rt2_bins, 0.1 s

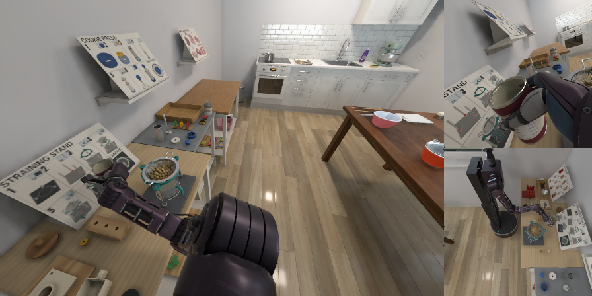R 607 -372 1013, 90 -9 -43, -6 -99 9, 69, tips 14 -1 105, 17 82 106, 3 79 105, -11 79 102, -23 77 91. Base. Head -77 40. Camera 70 -85 1473, 17 -74 -65, -98 -22 0

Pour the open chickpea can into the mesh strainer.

0 135 134 111 132 126 119 84 128 128 128 128 128 128 128 128 128 128 128 128 128 128 128 128 128 128 128 128
